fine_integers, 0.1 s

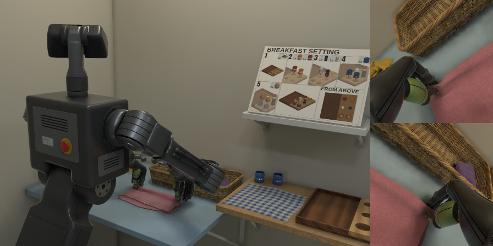R 508 -58 29, -9 1 -100, 100 2 -9, 4, tips 14 35 124, 21 53 126, 5 55 126, -13 55 123, -29 56 110. L 504 174 26, -10 0 -100, -100 -1 10, 4, tips 14 -35 124, 20 -53 126, 3 -54 127, -13 -53 122, -29 -54 110. Base. Camera -708 -872 707, 81 53 -23, 55 -83 2
50795,-5778,2900,-21540,-21925,845,448,1427,3487,12419,2099,5330,12616,500,5542,12580,-1298,5472,12256,-2939,5622,11049,50386,17431,2572,21861,-21559,-1039,377,1415,-3477,12429,2048,-5305,12615,318,-5402,12683,-1312,-5261,12226,-2866,-5439,10996,0,0,0

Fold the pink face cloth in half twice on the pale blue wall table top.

51091,-5774,3384,-21538,-21925,837,4344,1527,1487,12419,2099,7630,12516,400,7442,12480,-1298,7672,12256,-2838,7522,10949,50683,17433,3044,21865,-21557,-1039,2894,1515,-2377,12429,2148,-7005,12515,418,-6902,12583,-1351,-6704,12174,-2766,-7139,10896,4,1,2
